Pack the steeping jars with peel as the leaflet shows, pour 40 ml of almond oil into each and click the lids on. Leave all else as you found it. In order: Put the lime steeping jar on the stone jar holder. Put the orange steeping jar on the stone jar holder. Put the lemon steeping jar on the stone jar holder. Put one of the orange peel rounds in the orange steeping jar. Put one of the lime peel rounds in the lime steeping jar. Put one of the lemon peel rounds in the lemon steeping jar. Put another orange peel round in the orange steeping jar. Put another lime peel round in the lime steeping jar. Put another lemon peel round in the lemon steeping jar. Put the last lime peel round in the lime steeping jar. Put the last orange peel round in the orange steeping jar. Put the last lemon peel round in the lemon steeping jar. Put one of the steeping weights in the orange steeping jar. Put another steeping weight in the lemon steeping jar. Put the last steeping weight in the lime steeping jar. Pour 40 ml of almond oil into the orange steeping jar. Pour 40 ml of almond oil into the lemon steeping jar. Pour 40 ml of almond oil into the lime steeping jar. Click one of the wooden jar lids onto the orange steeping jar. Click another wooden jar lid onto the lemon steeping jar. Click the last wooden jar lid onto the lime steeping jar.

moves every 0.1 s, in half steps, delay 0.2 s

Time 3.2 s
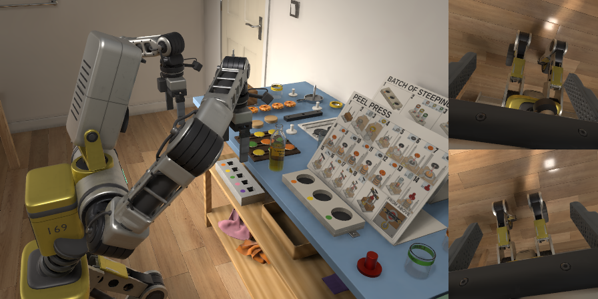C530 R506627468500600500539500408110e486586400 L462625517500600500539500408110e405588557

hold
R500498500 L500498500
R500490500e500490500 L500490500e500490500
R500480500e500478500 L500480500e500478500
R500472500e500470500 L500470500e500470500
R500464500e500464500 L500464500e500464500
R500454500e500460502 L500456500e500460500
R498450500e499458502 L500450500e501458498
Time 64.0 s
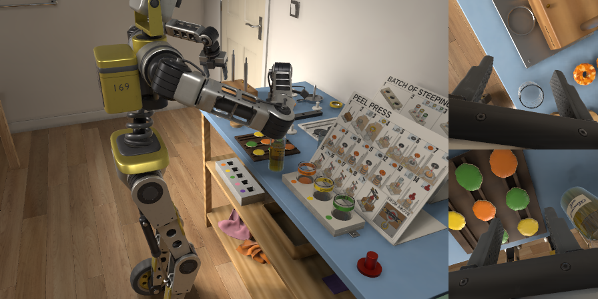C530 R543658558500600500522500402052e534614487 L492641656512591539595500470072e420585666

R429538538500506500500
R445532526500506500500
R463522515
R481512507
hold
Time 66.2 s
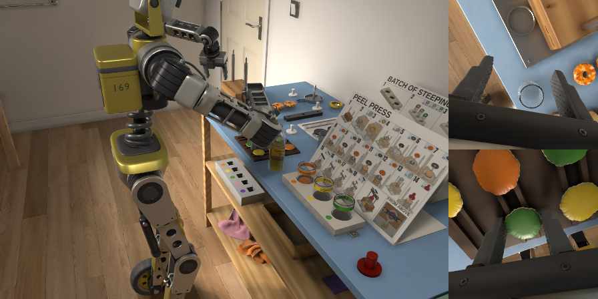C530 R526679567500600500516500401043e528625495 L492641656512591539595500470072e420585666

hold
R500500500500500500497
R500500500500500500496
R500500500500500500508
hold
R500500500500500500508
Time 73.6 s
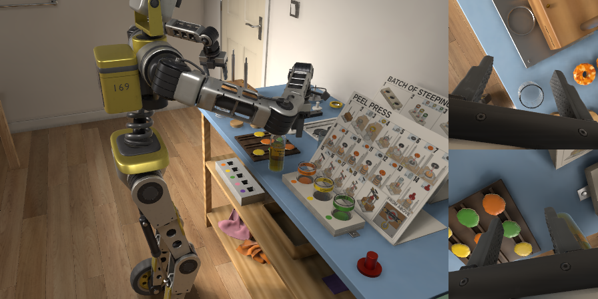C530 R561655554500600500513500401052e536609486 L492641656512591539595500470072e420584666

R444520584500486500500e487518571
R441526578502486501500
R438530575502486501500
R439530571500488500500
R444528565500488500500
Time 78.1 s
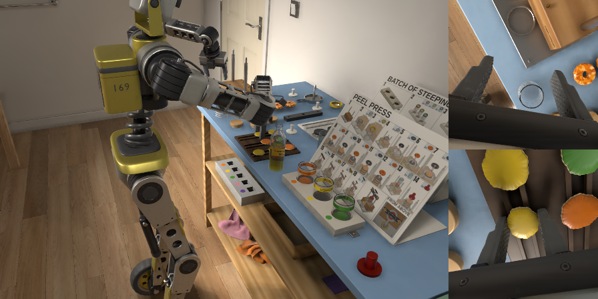C530 R536677588500600500533500406036e526617516 L492641656512591539595500470072e420585666

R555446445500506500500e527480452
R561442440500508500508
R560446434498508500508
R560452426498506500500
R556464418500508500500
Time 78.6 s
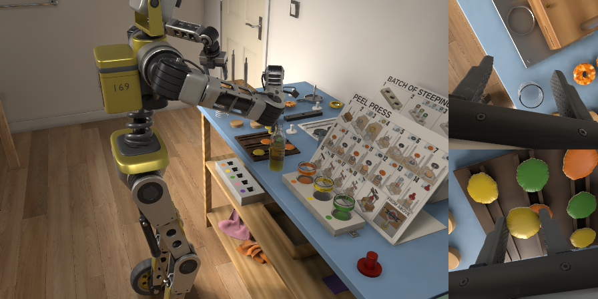C530 R546665577500600501529501404038e532613506 L492641656512591539595500470072e420584666

R550476411500508500500
R544486405498508500500
R540494402498508500508
R537500400500506500500
R537502398500506500500e487502421
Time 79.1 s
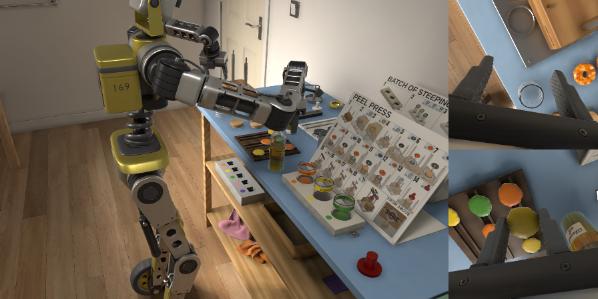C530 R561655554500600500522500402037e536608486 L492641656512591539595500470072e420584666

R535500399500508500500
R535500399500508500500
R530504396498508500500
R522506396498508500500
R513506396500506500500
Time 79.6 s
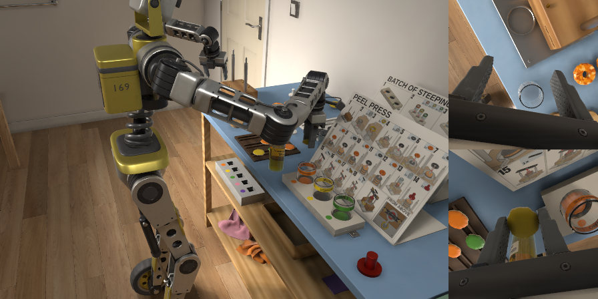C530 R572656522500600500514500401036e531606461 L492641656512591539595500470072e420585666

R505510394500506500500
R499512395500508500500
R498510400498508500500
R498512416498506500500
R497518447500504500500
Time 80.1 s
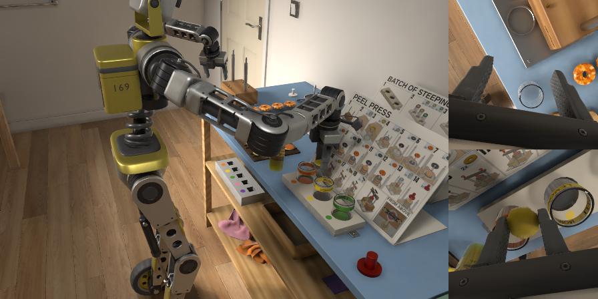C530 R574658496500600500508500400036e523604445 L492641656512591539595500470072e420585666

R498516474
R500508490
hold
hold
R500502502500500500516
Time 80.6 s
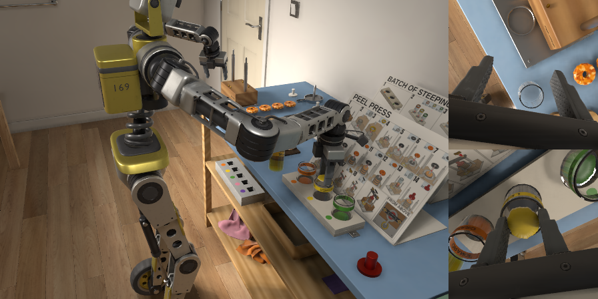C530 R574661483500600500505500400036e518602438 L491641656512591539595500470072e420585666

hold
R500502500
hold
hold
hold
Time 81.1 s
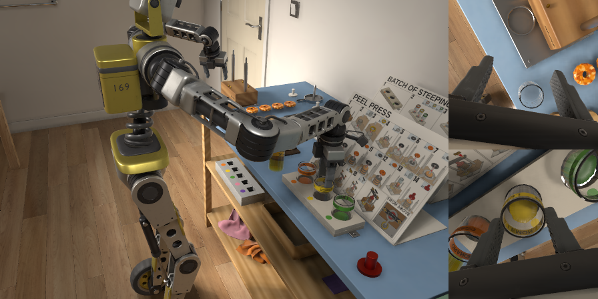C530 R574662483500600500505500400052e518602438 L492641656512591539595500470072e420585666

hold
hold
hold
R501490506
R502478516
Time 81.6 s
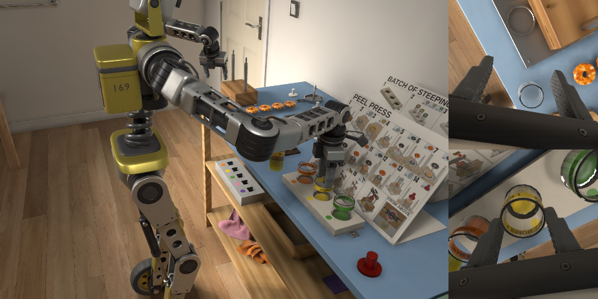C530 R574662483500600500505500400052e518602438 L492641656512591539595500470072e420585666

R505478546500496500500
R508484574500494500500
R508488591500492500500
R505488596500492500500
R498490599500492500500
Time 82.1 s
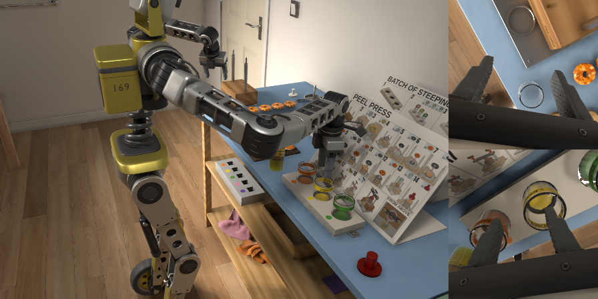C530 R575657495500600500508500400052e525604447 L492641656512591539595500470072e420585666

R491494599500492500500
R481496597500492500500
R472498595500492500500
R470498594502492500500
R467500593500492500500
